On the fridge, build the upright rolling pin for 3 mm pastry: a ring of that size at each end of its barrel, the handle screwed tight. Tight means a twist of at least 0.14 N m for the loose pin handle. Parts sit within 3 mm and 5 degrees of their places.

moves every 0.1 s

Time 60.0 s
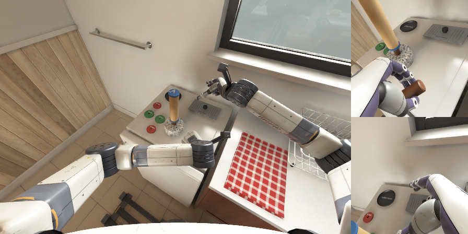C550 R530606381436567537550501586096t515488623i524606624m507606625r490540566l479539559e610591288 L521644333532593517546501411022t515472624i524435625m506435625r490459557l478459553e435611298 E500549

L480451527510500479500e457490501
L480451528511499479500e459490499
L480451528511499479500r499499499e461490497
L480451527511499480500e464491495
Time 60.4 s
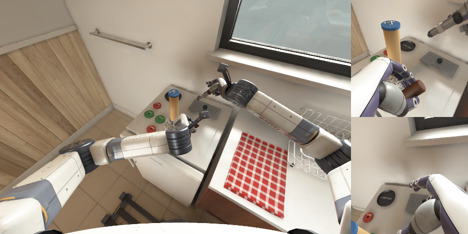C550 R530606381436567537550501586096t515488623i524606624m507606625r490540566l479539559e610592288 L515626343553579529547501412022t515472624i524435625m506435625r490459557l478458551e419607298 E500549

L480452527511500480500e467492494
L481452528511499479500e470493493
L481452528511499479500e473494492
L481451528511499479500e477494491
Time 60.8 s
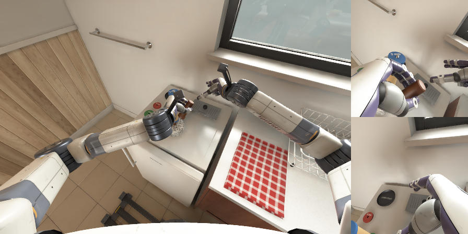C550 R530606381436567537550501586096t515488623i524606624m507606625r490540566l479539559e610591288 L507603356574553541548501412022t515472624i524435625m506435625r490458556l478458551e407604296 E500549

L481453528511500480500e481496492
L481453529511500479500e485498492
L480456531511499479500e490501493
L479469534511499479500e495508489
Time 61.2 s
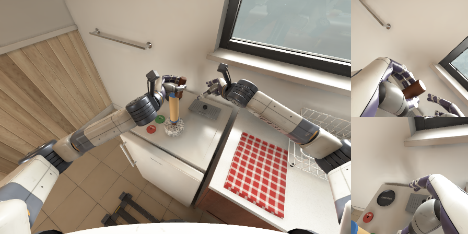C550 R530606381436567537550501586096t515488623i524606624m507606625r490540566l479539559e610591288 L501586366584528546548501412022t515472624i524435625m506435625r490458556l478458551e400603293 E500549

L477492537510499481500e500518484
L481514531507500486500e504523481
L489526517504500492500e506522482
L497524505
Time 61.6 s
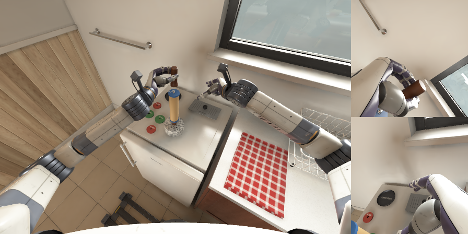C550 R530606380436567537551501586096t515488623i524606624m507606625r490540566l479539559e610591288 L493584379587502548548500413022t515472624i524435625m506435625r490458556l478458551e401609287 E500549

L500513500
hold
L500500500500499500500
hold
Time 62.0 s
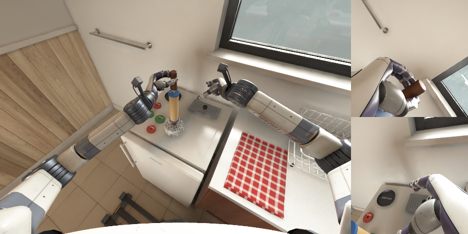C550 R530606381436567537550501586096t515488623i524606624m507606625r490540566l479539559e610592288 L492587379587501549549500413022t515472624i524435625m506435625r490458556l478458551e402612285 E500549

hold
Rt500510501i500495501m500494500
Rt500517502i500488501m500488500 L500501499
Rt500515501i500487501m500488500 L500503499
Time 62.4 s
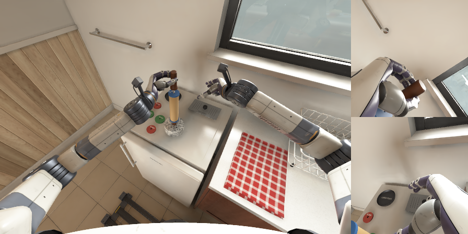C550 R530606381436567537551501586088t515497624i523599626m506600625r490540566l479539559e610592288 L492588379587501549549500413022t515472624i524435625m506435625r490458556l478458551e402612285 E500549

Rt500512500i500489500m500488500 L499504499
Rt500511500i500489500m500488500 L499505500
Rt500513500i500490500m500488500 L500505500
Rt500505500i500489500m500488500 L500505500
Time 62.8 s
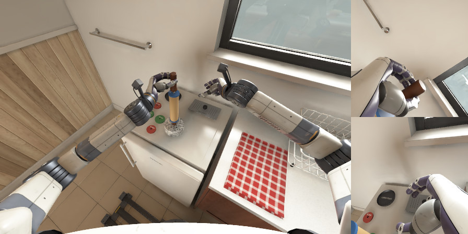C550 R530606381436567537550501586057t515512625i523584626m506584625r490540566l479539559e610592288 L492590379587501549549500413022t515472624i524435625m506435625r490458556l478458551e402613284 E500549

Rt500503500i500496500m500495500 L500504500
Rt500502500i500495500m500495500 L500504500
L500503500
Rt500501500i500498500m500498500 L500503500
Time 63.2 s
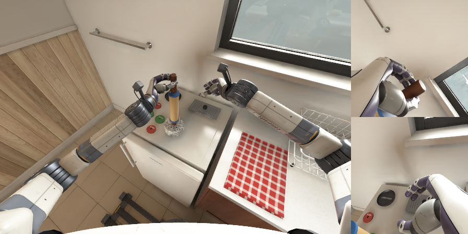C550 R530606381436567537550501586046t515516625i523577626m506577625r490540566l479539559e610592288 L492591379587501549549500413022t515472624i524435625m506435625r490458556l478458551e403614283 E500549

Rt501507499i500495499m500495499r500500499l500500499 L500502500
Rt500501500i500499500m500499500r501500500l501500500 L500502500
Rm500501500r500500501 L500502500
Rm500502500r500500501l500500501 L500502500
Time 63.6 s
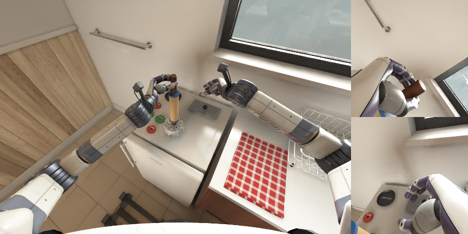C550 R530606381436567537550501586041t515519624i523575626m506575625r490540566l479539559e610592288 L492592379587501549549500413022t515472624i524435625m506435625r490458556l478458551e403615282 E500549

Rm500501500 L500502500
L500502500t500485496r500499500
L500503500
L500500500
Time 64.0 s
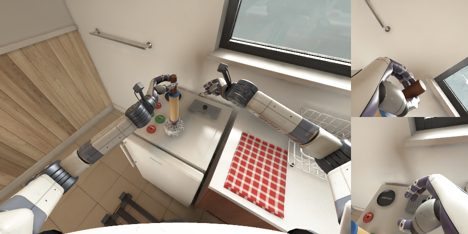C550 R530606381436567537550501586043t515518625i523576626m506576625r490540566l478539560e610592288 L492592379587501549549500413022t515472624i524435625m506435625r490457556l478458551e403615282 E500549

hold
hold
hold
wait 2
R495511499 Lt500491498i499505499m500505498
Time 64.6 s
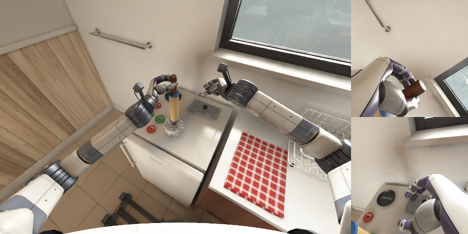C550 R530606381436567537550501586043t515518625i523576626m506576625r490540566l478539560e610592288 L492592379587501549549500413022t515472624i524435625m506435625r490457556l478458551e403615282 E500549

R490523497 L500500501t500498500i500501500m500501500
R484538495 Lt500502500i500498500m500498500
R481545494 Lt500503500i500496500m500496500
R479551493e484526494 Lt500507500i500491500m500492500r500501501l500501501
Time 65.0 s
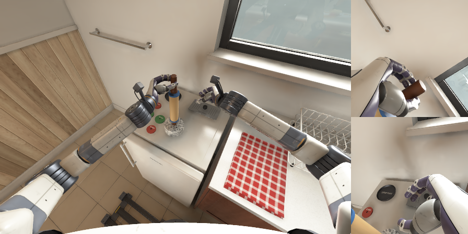C550 R524619379436567537550501586043t515518625i523576626m506576625r490540566l478539560e606599286 L492592379587501549549500413026t515474624i524433626m506433625r490457556l478458551e403615282 E500549

R479551493e482525494 Lt500509500i500491500m500491500r500502504
R479551493e480526493 Lt500506500i500494500m500494500r500501504l501502505
R478552493e478527491 L498500499r500501507l501501504
R478552493e476527491 L489500494l501502504
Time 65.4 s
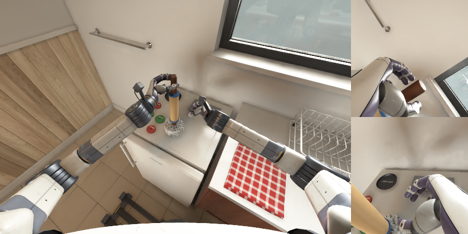C550 R516639376436567537550501586043t515518625i523576626m506576625r490540566l478539560e598609283 L492592379587501549549500413042t515482624i524425626m506425625r490459561l478460555e403615282 E500549

R477551493e475525491 L478499488499500500500r500501505l500500504
R476548495e472524493 L469495483494498501500r500500502l500500504
R474543498e469521496 L467489481488495502500r500500502l500500502
R474529504e469515502 L478480488478490505500l501500501
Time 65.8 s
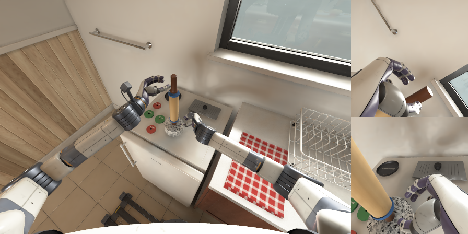C550 R506658374435567537550501586043t515518625i523576626m506576625r490540566l478539560e587618281 L482590373585506552552494415042t515482624i524425626m506425625r490460566l478461559e392610279 E500549

R474516510e471508508 L494475496468486507500
R477507514501500500500e473504511 L505470501462484509500
R480504513e477502511 L510471502460484509500
R486502508 L512473504459484509500
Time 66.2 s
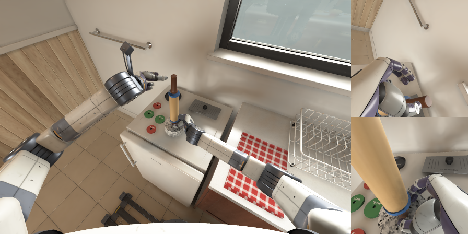C550 R498663378435567537550500587043t515518625i523576626m506576625r490540566l478539560e577621284 L480583373574534558568468433042t515482624i524425626m506425625r490460566l479461559e398594298 E500549

L514476506458483509500
R499500501 L518482508459483510500e562439546
L523488510460484510500e552421536
L522493512464485509500e542416524
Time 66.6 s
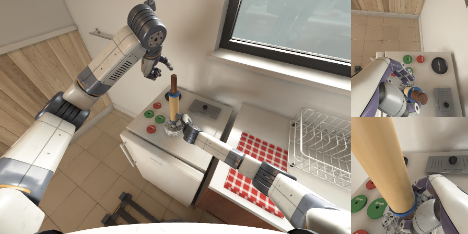C550 R495663379436567538550500586043t515518625i523576626m506576625r490540566l478539560e575621285 L484576375556571543583451474042t515482624i524425626m506425625r490460566l479461559e421570317 E500549

Re500500500 L518498512470487507500e540429513
L515502511474489505500e544445506
L514507510477490504500e549457502
L511516508483492503500e539473499
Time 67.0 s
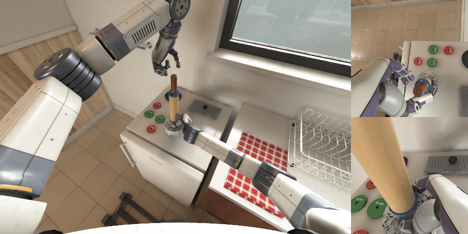C550 R495663379436567538550500586043t515518625i523576626m506576625r490540566l478539560e575621285 L492577379542589516589456513042t515482624i524425626m506425625r490460566l479461559e438546320 E500549

L507526505490495502500e524489500
L502529502495498501500e507500500
L499525501e500502501
L498515500500500500500
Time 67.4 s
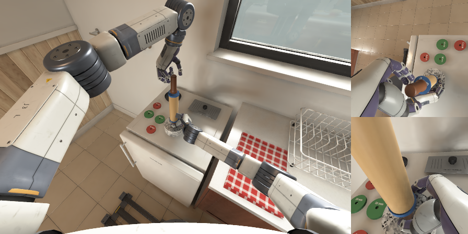C550 R495663379435567538550500586043t515518625i523576626m506576625r490540566l478539560e575621285 L493587380540591508589460521042t515482624i524425626m506425625r490460566l479461559e443544320 E500549

hold
hold
hold
hold
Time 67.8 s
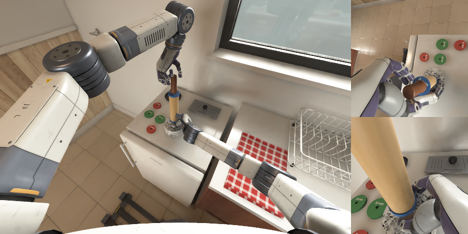C550 R495663379435567538550500586043t515518625i523576626m506576625r490540566l478539560e574621285 L493589380539591509589460521042t515482624i524425626m506425625r490460566l479461559e443544320 E500549

Rt500508500i500492500m500493500 Lt500493500i500508500m500507500
Rt500513500i500487500m500488500 Lt500488500i500513500m500512500
Rt500513500i500487500m500488500 L500500501t500488500i500513500m500512500
Rm500490500 L501500501t500490500i500507500m500505500
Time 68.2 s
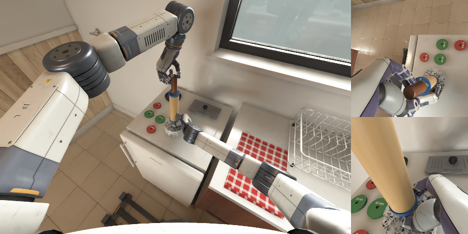C550 R495663379435567537550500586026t515525625i524566626m506567625r490540566l478539560e575621285 L493589380540591509589460521027t515475625i524434626m506433626r490460566l479461559e443544320 E500549

Rt500498499i500498499m500498500 Lt500497499i499502499m500501499
Rt501507498i500496499m500498499r500500499l501500499 Lt501491497i499503498m500504497r500500498l500500499
Rt501514496i499494498m500496497r500500497l501500497 Lt502487496i498506498m499507497r500500497l500500497
Rt501519495i499493498m499494497 Lt502486496i499507498m499508497
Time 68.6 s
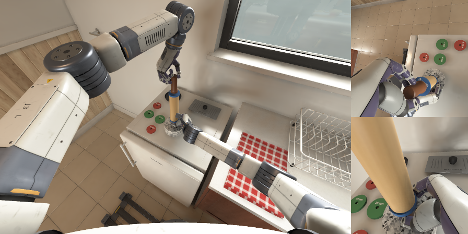C550 R495663379435567537550500586022t515526625i524563626m507564625r490540565l479539559e575621285 L493589380539592509589460521025t515474624i524435625m506433625r490460565l479461558e444544320 E500549

Ri499493498r500500497l501500497 Lt502486496i499508498r500500497l501499497
Ri499492498r500500497l501500497 Lm500509497r500500497
Rt502516496r500500497 Ll501499498
Rr500500497l500500498 Lr500500497l500500498
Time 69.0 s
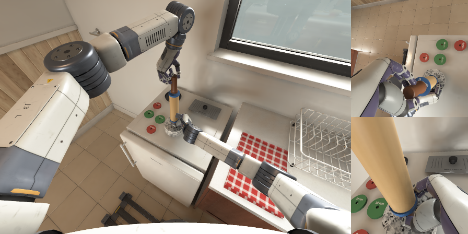C550 R495663379435567537550500586021t515527624i524562626m506564625r490540561l480539555e575621285 L493589380539592509589460521024t515473624i524436625m506433625r490460561l479460555e444544320 E500549

Rr500500497l500500498
Lr500499497l500500498
Rr500501497l500501498 L500499500500502499500
L500499500500510499500
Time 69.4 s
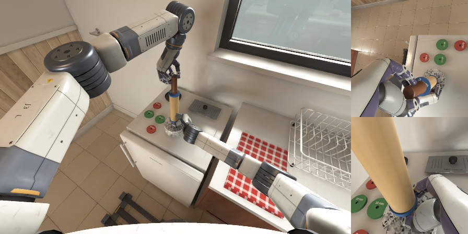C550 R495663379435567537550500586021t515527625i524562626m506564625r490540558l479539553e575621285 L493589380539592508589460520024t515473624i524436625m506433625r490459558l479460553e444544320 E500549

L500500501500523499500r500499498l500499499
L500500503500540499500
Rm500494498r499501499l500501499 L501500504500554499500t499486496l500499499e486497500
L502500504500562499500r499499499l500499499e484496499
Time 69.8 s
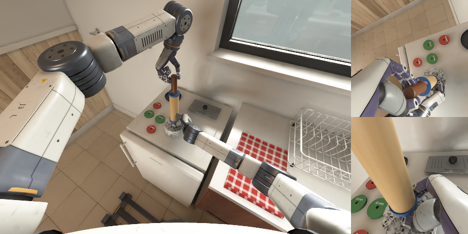C550 R495663379435567537550500586021t515527625i524562626m506564625r490541557l479540552e575621285 L494589380539591488588459476024t516474624i524436625m506433625r490458557l478459552e440544320 E500549

L503499503500564499500e486497500
Rr500502499l500501500 L503499502500564499500
L504500502500564499500
L504500501500563499500
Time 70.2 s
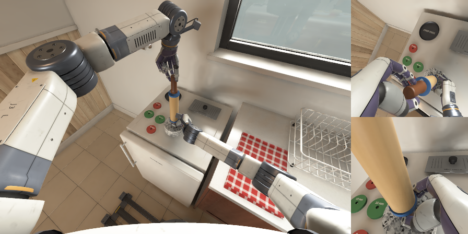C550 R495663379435567537550500586021t515527625i524562626m506563625r490543556l478542551e575621285 L494589380520591464547459422024t516474624i524436625m506433625r490458556l478458551e435544320 E500549

L504500500500563499500e497503501
L504500499500563499500e498503500
L503499498500564499500e504504502
L503500497499564500500
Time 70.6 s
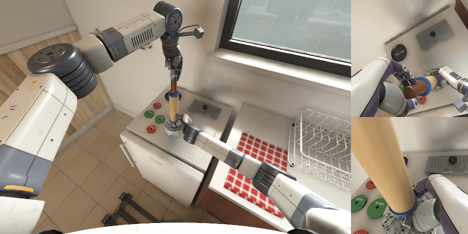C550 R495663379435567538550500586021t515527625i524562626m506563625r490543556l478542551e575621285 L494589380482591463462459417024t516474624i524436625m506433625r490458556l478458551e435546320 E500549

L503500497499564500500
L503500496499564500500
L501500496499564500500e517501499
L500500495500565500500e520499501
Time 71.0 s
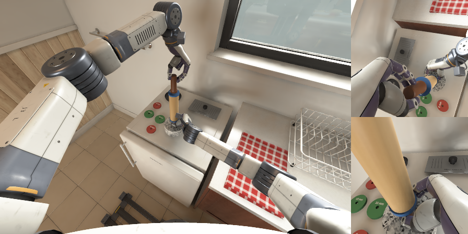C550 R495663379436567537550500586021t515527625i524562626m506563625r490543556l478542551e575621285 L494589380461591489412459476024t516474624i524436625m506433625r490458556l478458551e441548320 E500549

L499499496500564500500t499486496i498506498e522498500
L499500496499564500500e521493497
Rt500516496 L498500497500563501500e518486497
L497500497500564501500
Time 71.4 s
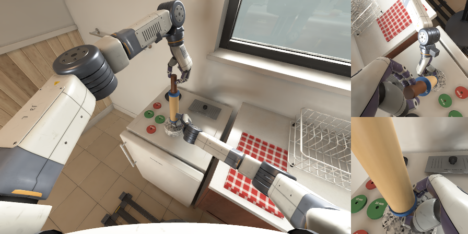C550 R495663379435567537550500586021t515527625i524562626m506563625r490543556l478542551e575621285 L494589380467592523424460552024t515474624i524436625m506433625r490458556l478458551e447545320 E500549

L497500497500564501500
L496500498500564500500
L496500499500562501500e503496498
L496500500500552501500t498486497e500493498
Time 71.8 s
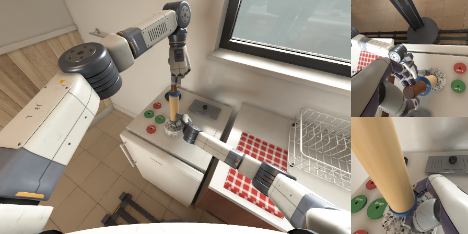C550 R495663379435567537550500586021t515527625i524562626m506563625r490543556l478542551e574621285 L494589379496592540490460591024t515474624i523436625m506433625r490458556l478458551e451544319 E500549

L498499501500539501500e501495498
L499499501500522500500
hold
hold
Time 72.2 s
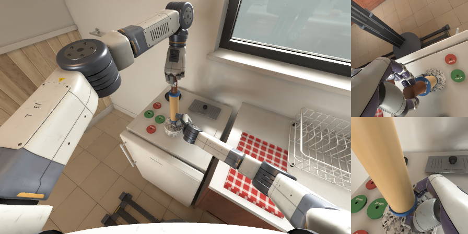C550 R495663379435567537550500586021t515527625i524562626m506563625r490543556l478542551e575621285 L494589379511592538524460589024t514473624i523436625m506433625r490458556l478458551e451543319 E500549

hold
L500500500501499500500t500490498i500504499m501506498
L501500500501498500500t500497500i500501500m500502500
L501500500501495500500t500501500i500499500m500499500
L501500500501492500500t500503500i499497500m500496500
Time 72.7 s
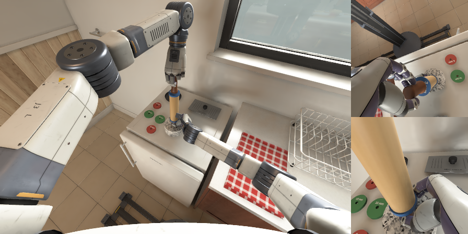C550 R495663379435567537550500586021t515527625i524562626m506563625r490543556l478542551e575621285 L494589380509592539521460589026t514475625i524435625m506432626r490458556l478458551e451543319 E500549

L501500500501486500500t500505500i499493500m500494500
L501500500500477500500t501507500i500490500m500492500r500502503l500500503
L503500500500462500500t501504500m500496500r500502506l501502505
L504500501500448500500i500497500l501503505
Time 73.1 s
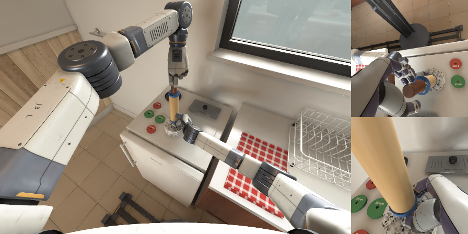C550 R495663379435567537550500586021t515527625i524562626m506563625r490543556l478542551e575621285 L494589380500592540500460592039t514480625i523427625m506425626r490459558l478458552e451544319 E500549

L504500502500439500500r500500502l501502504e497499501
L503500502500437500500i500501500r500500502l500500503
L502500503500438501500l500500502
Rt499516495m500495498 L502500503500438500500r500500502l500500502
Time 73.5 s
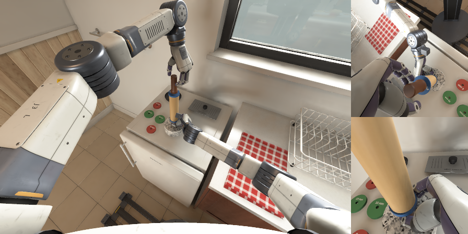C550 R495663379435567537550500586021t515527625i524562626m506563625r490543556l478542551e575621285 L494589380467591524427459555040t515481625i524426625m506425626r490460563l478460558e449544320 E500549

L502500503501437500500r500500502
L501500504501437500500r500500502e477495501
L500500504500437500500r500500502l501500501
L499499504500437500500
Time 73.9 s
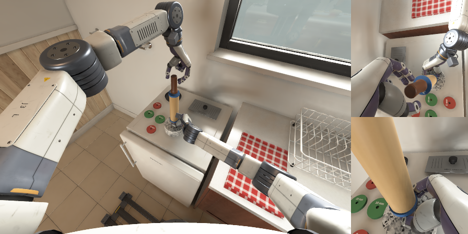C550 R495663379435567537550500586021t514527624i524562626m506564625r490543556l478542551e575621285 L494589380460591491411459482040t515481625i524426625m506425626r490460565l478461559e442543320 E500549

L498500503501437500500
L498500503501437500500e484489498
L498500502500438500500
L497499502500436500500
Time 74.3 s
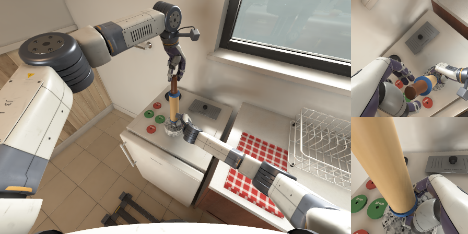C550 R495663379435567537550500586021t514527624i524562626m506564625r490543556l478542551e575621285 L494589380480591464456459420040t515481625i524426625m506425626r490460566l479461560e436540319 E500549

Rt501516496 L497500501500437500500
L496500500501437500500e500488499
L496500499500437500500e503489498
L497500498500437500500e508491499
